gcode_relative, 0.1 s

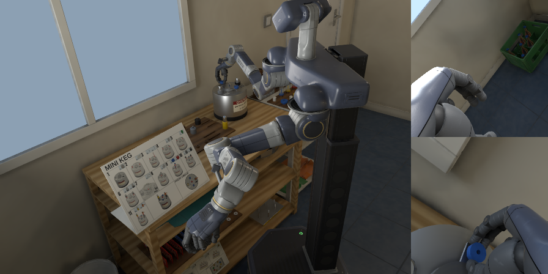R 285 -777 203, 0 0 -100, 63 -77 0, 19, tips 15 30 124, 24 64 125, 7 65 125, -10 40 62, -21 40 56. L 445 502 258, 0 0 -100, -95 -33 0, 45, tips 15 -17 124, 24 -76 126, 7 -77 125, -10 -40 66, -21 -39 60. Base. Camera 406 1125 979, 1 -85 -52, -100 4 -8

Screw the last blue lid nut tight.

T1 G91 G1 X-0.9 Y-0.3 Z0.0 A0.0 B0.1 C-11.9 S4.7
T1 M100 (ring) 0.0 -0.1 -1.5
T1 M100 (little) -0.9 -1.0 -0.5
T2 G91 G1 X0.0 Y0.0 Z0.0 A0.0 B0.0 C0.0 S44.4
